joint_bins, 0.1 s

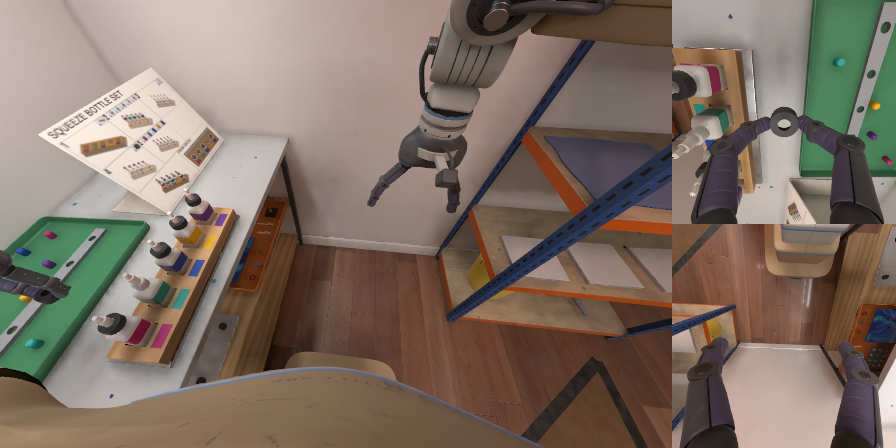R joints 121 5 -103 83 -84 31 77, 398 -100 1070, 0 0 -100, 0 100 0, 126, tips 0 -74 146, 0 74 147. L joints 129 12 101 126 53 18 45, 188 538 988, 1 1 -100, -10 100 1, 27, tips 0 23 146, 0 -21 146. Torso joints 515. Base. Camera 95 10 1378, 61 7 -79, 11 -99 0

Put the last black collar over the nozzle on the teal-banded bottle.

128 128 128 128 128 128 128 255 128 128 128 128 128 128 132 110 130 138 128 132 166 26 128 128 128 128 128 128 128 128 128 128
